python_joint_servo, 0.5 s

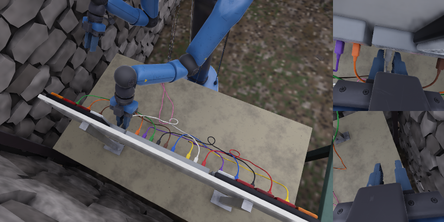R joints 20 0 145 14 -104 -12, 466 -301 296, 67 0 -74, 0 -100 0, 26. L joints -19 33 95 -15 -101 23, 663 68 278, 50 9 -86, 18 -98 0, 19. Torso joints 682. Base. Camera 743 393 1042, -27 -26 -93, -59 81 -5
right.servo_j([0.346, 0.000, 2.526, 0.236, -1.814, -0.207])
right.gripper.move(0.026)
left.servo_j([-0.340, 0.578, 1.663, -0.257, -1.766, 0.406])
left.gripper.move(0.019)
torso.move(0.682)
base.move(0.000, 0.000, 0.000)

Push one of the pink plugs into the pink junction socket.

right.servo_j([0.344, 0.000, 2.527, 0.235, -1.815, -0.206])
left.servo_j([-0.370, 0.449, 1.982, -0.127, -1.910, 0.150])
left.gripper.move(0.026)
